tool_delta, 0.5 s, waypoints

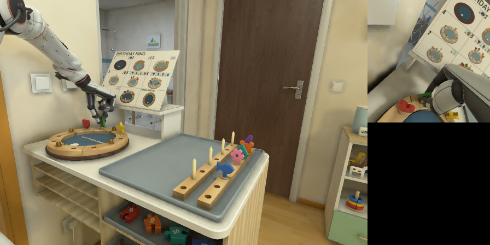R -382 237 981, 3 100 6, 55 -7 83, 0, tips 22 53 176, 23 79 178, 9 64 89, -15 61 80, -31 59 72. Base. Camera 326, 1 24 97, 100 -4 0

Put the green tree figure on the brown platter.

R500499507t501504499i501495499m500500500r500500500l501499500 B500500500
